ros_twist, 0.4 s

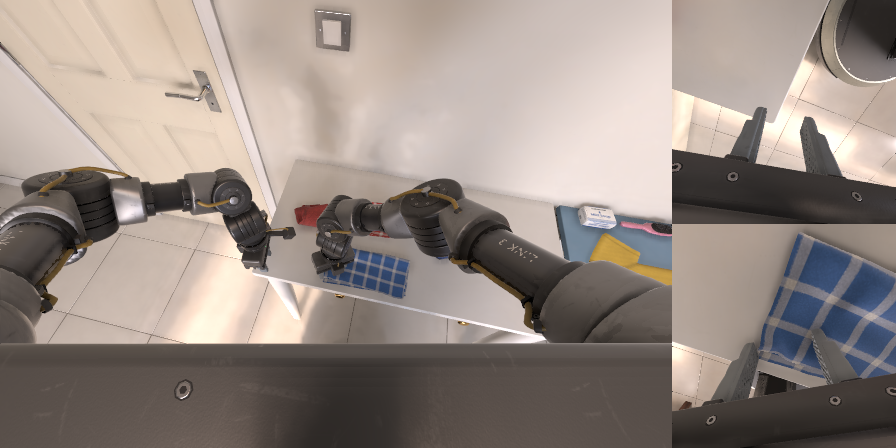R 440 13 780, -2 5 -100, 37 -93 -5, 58. L 435 194 872, 0 0 -100, -100 6 0, 38. Base. Head 0 60. Camera 117 0 1622, 50 0 -87, 0 -100 0

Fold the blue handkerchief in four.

right_twist: {linear: {x: 0.028, y: -0.003, z: 0.049}, angular: {x: -0.06, y: 0.00, z: -0.35}}
right_gripper: {position: 0.048}
left_twist: {linear: {x: 0.000, y: 0.000, z: 0.000}, angular: {x: 0.00, y: 0.00, z: 0.00}}
left_gripper: {position: 0.038}
cmd_vel: {linear: {x: 0.000, y: 0.000}, angular: {z: 0.000}}
head: {pan: 0.00, tilt: 0.00}
